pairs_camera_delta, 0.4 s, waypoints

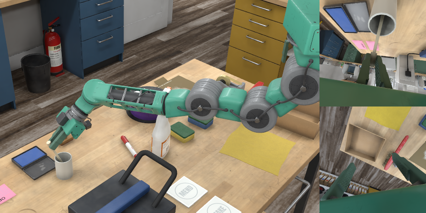R 559 -191 1749, -5 83 55, -100 -2 -6, 104. L -373 139 1461, -65 75 11, 47 51 -72, 14. Base. Camera 1081, 5 -83 -55

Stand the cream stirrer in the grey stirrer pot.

L: position x=+0 y=+0 z=-1 rotation rx=-0.5 ry=-0.1 rz=+0.1 grip=+17 | base forward=+0 left=+0 turn_left=+0.0
